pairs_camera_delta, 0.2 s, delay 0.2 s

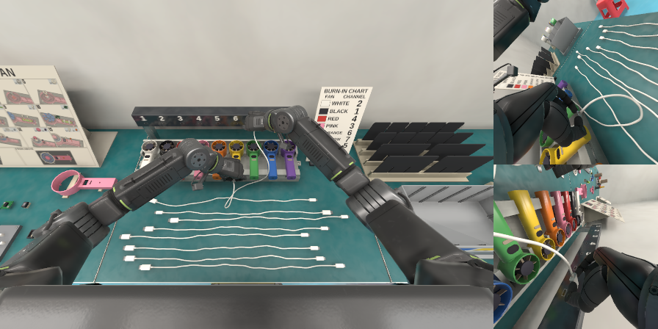R 26 -138 725, 0 -15 99, -100 0 0, 5, tips 15 26 90, 15 50 92, 5 37 52, -8 36 47, -18 35 43. L -42 52 675, 0 39 92, -100 0 1, 2, tips 15 -28 90, 15 -48 91, 5 -38 53, -8 -36 47, -18 -35 43. Base. Head 0 56. Camera 695, 0 -56 -83

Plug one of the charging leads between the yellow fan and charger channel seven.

R: position x=+1 y=+3 z=+31 rotation rx=-1.9 ry=-1.0 rz=-0.5 grip=-5 thumb thumb_x=+0 thumb_y=+7 thumb_z=-4 index index_x=+1 index_y=-7 index_z=-4 middle middle_x=+0 middle_y=+0 middle_z=+0 ring ring_x=+0 ring_y=-1 ring_z=+0 little little_x=+0 little_y=+0 little_z=+0 | L: position x=+2 y=+25 z=+47 rotation rx=-3.0 ry=+1.3 rz=+0.6 grip=-2 thumb thumb_x=+1 thumb_y=-10 thumb_z=-4 index index_x=+2 index_y=+8 index_z=-5 middle middle_x=+0 middle_y=+0 middle_z=+0 ring ring_x=+0 ring_y=+1 ring_z=+0 little little_x=+0 little_y=+0 little_z=+0 | base forward=+0 left=+0 turn_left=+0.0
